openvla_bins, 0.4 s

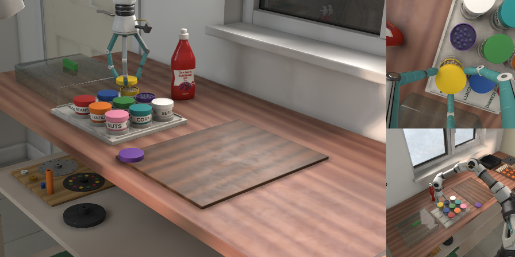R -209 -160 1931, -1 92 38, -86 19 -48, 61, tips 0 -36 199, 32 19 199, -33 19 199. Base. Camera 1603, 2 -93 -37

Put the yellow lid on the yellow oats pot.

131 139 128 145 131 121 68 128 128 128 128 128 128 128 128 128 128 128 128
